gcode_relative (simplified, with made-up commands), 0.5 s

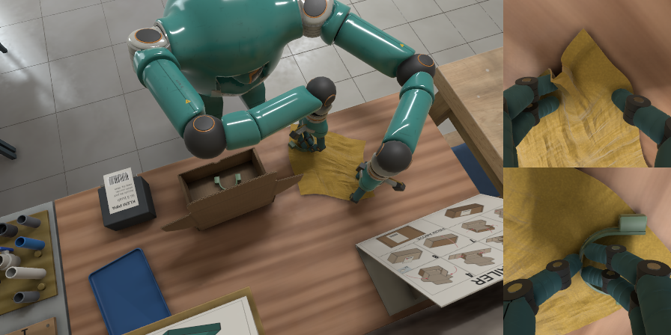R 402 129 804, 15 1 -99, -93 -35 -14, 0, tips 0 -13 146, 12 6 145, -12 1 143. L 572 214 796, -1 0 -100, 63 -77 -1, 48, tips 0 32 144, 12 -32 146, -12 -34 146. Base. Camera 715 -179 1646, -33 13 -93, 33 94 1

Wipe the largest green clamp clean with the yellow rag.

T1 G91 G1 X75.5 Y23.6 Z5.3 A0.0 B0.0 C0.0 S0.1
T2 G91 G1 X0.0 Y0.0 Z0.0 A0.0 B0.0 C0.0 S49.9
T2 M100 (middle) 0.0 0.9 -0.1
